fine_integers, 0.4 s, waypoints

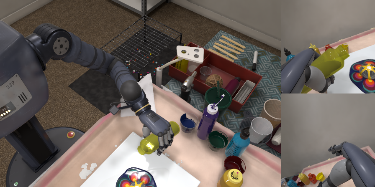R 572 -190 332, 28 91 -30, 96 -25 13, 96, tips 15 -12 123, 21 106 124, 4 106 125, -13 107 122, -28 104 102. L 538 219 106, 41 -33 -85, -91 -8 -41, 4, tips 16 -31 121, 19 -56 124, 4 -45 121, -12 -51 121, -28 -67 110. Camera 743 -91 915, -40 45 -80, 77 64 -2
57164,-19002,33246,-16151,-13760,-13073,9600,1493,-1201,12307,2112,10563,12425,394,10631,12533,-1256,10666,12163,-2815,10435,10224,53751,21930,10612,-21030,20943,-8477,449,1642,-3126,12145,1883,-5606,12368,434,-4545,12128,-1237,-5066,12063,-2789,-6694,10955

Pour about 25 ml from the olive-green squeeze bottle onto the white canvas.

57137,-19020,33266,-16146,-13759,-13078,9600,1492,-1200,12307,2112,10562,12425,393,10631,12533,-1256,10666,12164,-2815,10434,10224,53724,22004,10799,-21035,20941,-8429,0,1870,-5671,11229,1946,-4048,11822,435,-4530,12125,-1213,-4921,12012,-2698,-6556,10946
